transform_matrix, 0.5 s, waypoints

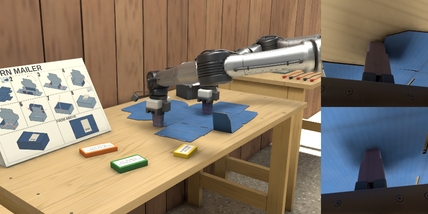R 580 -13 15, 0 0 -100, -2 -100 0, 0. L 670 244 14, 1 1 -100, -3 -100 -1, 0. Camera -55 1379 451, 51 -82 -26, -85 -53 0
right matrix: 1.000 -0.020 0.000 0.580 -0.020 -1.000 0.002 -0.013 0.000 -0.002 -1.000 0.015; gripper: 0.000
left matrix: 1.000 -0.025 0.011 0.670 -0.025 -1.000 0.009 0.244 0.010 -0.009 -1.000 0.014; gripper: 0.000

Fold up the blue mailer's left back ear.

right matrix: 1.000 -0.021 0.002 0.580 -0.021 -1.000 0.002 -0.013 0.002 -0.002 -1.000 0.005
left matrix: 1.000 -0.030 0.011 0.669 -0.030 -1.000 0.003 0.227 0.011 -0.003 -1.000 0.051
